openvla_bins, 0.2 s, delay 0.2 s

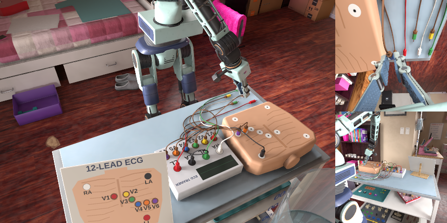R 321 -83 1109, 43 54 73, -56 -47 68, 13. Base. Camera 860, 0 -72 -69

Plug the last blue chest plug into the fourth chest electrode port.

129 127 115 111 105 134 1 128 128 128
